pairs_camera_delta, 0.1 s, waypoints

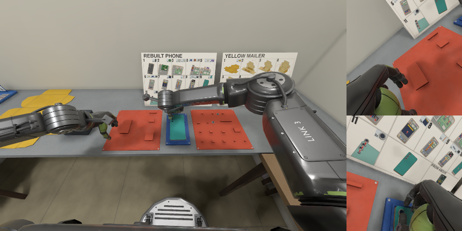R -3 -1 639, 0 67 74, 34 -70 63, 7, tips 17 31 107, 18 63 108, 6 44 72, -10 40 65, -22 40 58. L -278 68 519, 0 69 73, 2 73 -69, 54, tips 15 -12 125, 23 -82 126, 7 -81 125, -10 -41 66, -22 -39 60. Base. Camera 486, 0 -69 -73

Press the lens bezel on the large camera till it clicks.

R: position x=+0 y=-2 z=-2 rotation rx=+0.0 ry=+0.0 rz=-0.4 grip=+1 thumb thumb_x=+0 thumb_y=+0 thumb_z=+0 index index_x=+0 index_y=+0 index_z=+0 middle middle_x=+0 middle_y=+0 middle_z=+2 ring ring_x=+0 ring_y=+0 ring_z=+0 little little_x=+0 little_y=+0 little_z=+0 | L: position x=+0 y=+0 z=+0 rotation rx=-0.1 ry=-0.5 rz=-0.5 grip=-1 thumb thumb_x=+0 thumb_y=+0 thumb_z=+0 index index_x=+0 index_y=+0 index_z=+0 middle middle_x=+0 middle_y=-1 middle_z=+0 ring ring_x=+0 ring_y=+1 ring_z=+0 little little_x=+0 little_y=+0 little_z=+0 | base forward=+0 left=+0 turn_left=+0.0
